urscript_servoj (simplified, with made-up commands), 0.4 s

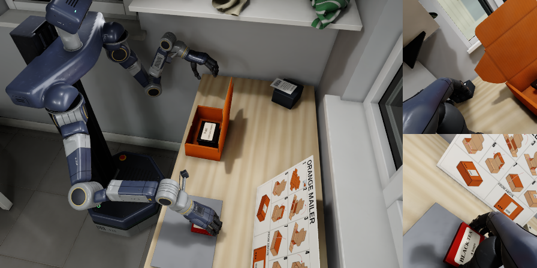R joints 56 62 -64 70 52 -65 3, 616 -387 824, 0 0 -100, 100 1 0, 80, tips 15 1 126, 21 96 126, 4 97 125, -13 97 121, -28 94 107. L joints 35 30 -15 127 27 -93 -5, 486 263 976, 42 -4 -91, -90 8 -42, 72, tips 15 -3 124, 21 -91 125, 4 -91 126, -13 -91 121, -27 -89 109. Torso joints 486. Base. Camera 723 -834 1872, -15 63 -76, 97 22 -1
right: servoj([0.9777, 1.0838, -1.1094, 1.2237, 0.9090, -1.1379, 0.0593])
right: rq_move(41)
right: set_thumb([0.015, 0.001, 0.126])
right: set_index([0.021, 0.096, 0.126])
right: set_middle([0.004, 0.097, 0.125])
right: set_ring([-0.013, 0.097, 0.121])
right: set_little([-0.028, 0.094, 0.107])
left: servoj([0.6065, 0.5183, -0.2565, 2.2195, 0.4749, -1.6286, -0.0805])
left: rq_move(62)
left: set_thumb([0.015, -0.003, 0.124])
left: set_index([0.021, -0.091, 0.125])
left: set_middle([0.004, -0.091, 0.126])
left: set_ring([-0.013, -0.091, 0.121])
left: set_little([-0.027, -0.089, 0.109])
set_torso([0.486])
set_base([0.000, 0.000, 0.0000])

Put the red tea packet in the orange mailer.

right: servoj([0.9745, 1.1073, -1.0940, 1.2340, 0.9199, -1.1676, 0.0665])
right: rq_move(81)
right: set_thumb([0.015, 0.014, 0.127])
right: set_index([0.020, 0.087, 0.127])
right: set_middle([0.004, 0.094, 0.125])
right: set_ring([-0.012, 0.095, 0.121])
right: set_little([-0.028, 0.095, 0.107])
left: rq_move(61)
left: set_ring([-0.013, -0.092, 0.121])
left: set_little([-0.027, -0.093, 0.108])
set_base([0.000, 0.000, 0.0002])
